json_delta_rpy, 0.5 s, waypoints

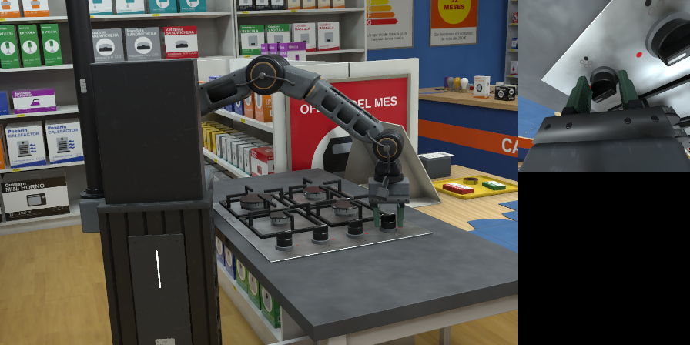R -125 -554 29, 0 0 -100, 17 98 0, 44. Base. Camera -1466 -247 470, 98 0 -22, -1 -100 -5

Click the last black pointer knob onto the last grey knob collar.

{"arm": {"position": {"x": 10.0, "y": 29.5, "z": 82.8}, "rotation": {"roll": -0.1, "pitch": 0.1, "yaw": 0.0}, "grip": 0.75}}
